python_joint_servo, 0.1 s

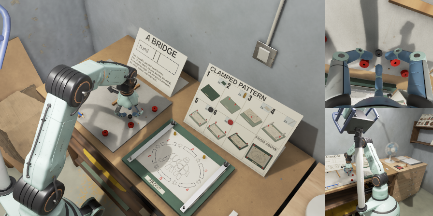R joints -17 21 100 -4 48 32, 456 146 37, 0 1 -100, 98 -22 0, 31, tips 0 -24 132, 21 12 132, -20 12 132. Torso joints 149. Base. Camera -50 -574 1147, 44 45 -78, 72 -70 1
arm.servo_j([-0.301, 0.370, 1.744, -0.071, 0.833, 0.566])
arm.gripper.move(0.031)
arm.move_thumb(0.000, -0.024, 0.132)
arm.move_index(0.021, 0.012, 0.132)
arm.move_middle(-0.020, 0.012, 0.132)
torso.move(0.149)
base.move(0.000, 0.000, 0.000)

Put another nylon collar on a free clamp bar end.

arm.servo_j([-0.299, 0.381, 1.748, -0.071, 0.817, 0.566])
arm.move_thumb(0.000, -0.023, 0.132)
arm.move_index(0.021, 0.012, 0.133)
arm.move_middle(-0.020, 0.011, 0.132)
